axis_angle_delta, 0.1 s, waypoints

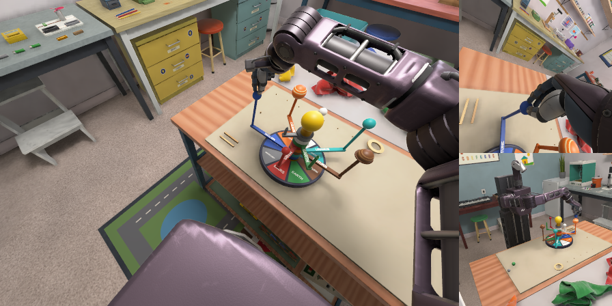R 489 221 192, 0 0 -100, 67 74 0, 4, tips 13 30 104, 20 46 105, 5 48 105, -8 34 52, -17 33 47. Base. Camera 106 41 510, 43 32 -85, 59 -80 0

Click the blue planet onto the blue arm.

position: 0.6 -0.8 2.0; rotation: -0.15 0.42 0.89 0.8; gripper: 0.7; thumb: 0.0 -0.3 0.0; index: 0.0 0.5 0.0; middle: 0.1 0.4 0.0; ring: 0.0 0.0 0.2; little: 0.0 0.0 0.1
base: 0.0 0.0 0.0
